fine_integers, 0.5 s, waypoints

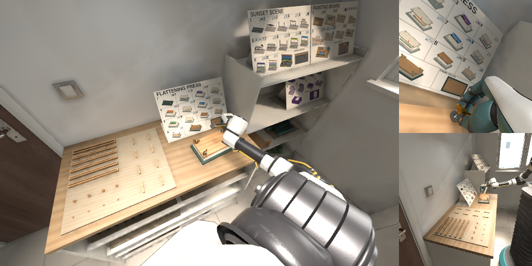R 450 -570 91, 22 -16 -96, 78 -56 27, 7, tips 14 35 124, 24 56 125, 6 57 125, -10 43 56, -22 42 51. Base. Head -40 46. Camera 54 -58 707, 53 -44 -72, -64 -77 0
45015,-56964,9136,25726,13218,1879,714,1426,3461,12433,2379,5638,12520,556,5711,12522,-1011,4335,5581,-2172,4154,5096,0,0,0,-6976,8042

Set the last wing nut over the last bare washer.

45402,-57288,8822,27329,14054,534,0,1501,5061,11832,2242,4942,12245,548,5044,12193,-1024,4365,5557,-2126,4130,5120,0,-9,-2,-6976,8042
